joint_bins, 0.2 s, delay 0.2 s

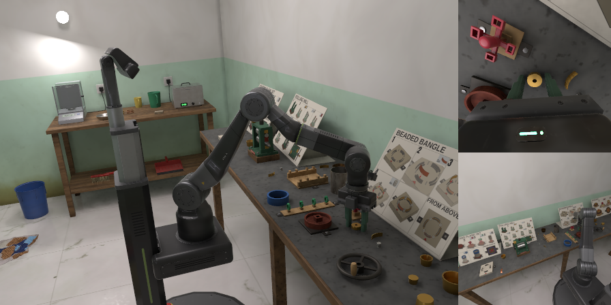R joints 34 46 64 0 70 -62, 522 -387 15, 0 0 -100, 48 -88 0, 42. Torso joints 314. Base. Camera -163 -1406 688, 25 92 -32, 95 -29 -8

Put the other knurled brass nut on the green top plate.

128 128 128 128 128 128 5 128 128 128 128
